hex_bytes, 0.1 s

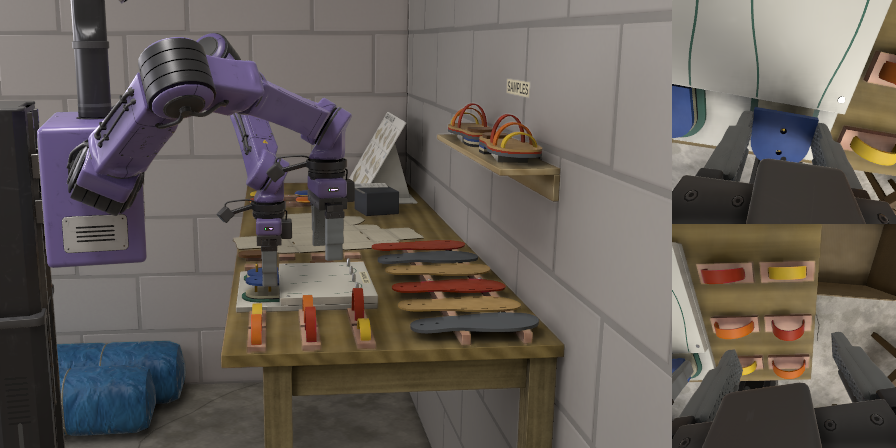R -17 348 1408, 0 100 0, 23 0 -97, 94. L -135 463 1625, 0 100 0, 8 0 -100, 61. Base. Camera 520, 0 21 98, 100 0 0

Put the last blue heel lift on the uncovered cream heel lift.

8008008008008008000008057FD8468008008007C6800800800
